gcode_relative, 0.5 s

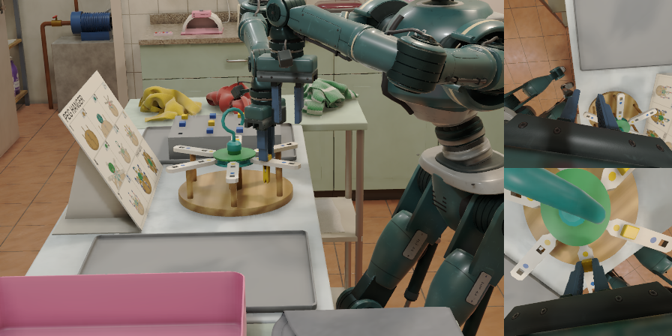R 412 -86 116, 1 0 -100, -76 -65 -1, 17. L 441 122 259, 0 0 -100, 80 -60 0, 30. Base. Camera 1038 1613 697, -31 -89 -32, -94 34 -3

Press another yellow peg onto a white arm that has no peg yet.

T1 G91 G1 X-0.1 Y-0.1 Z-3.8 A0.0 B0.0 C0.0 S31.7
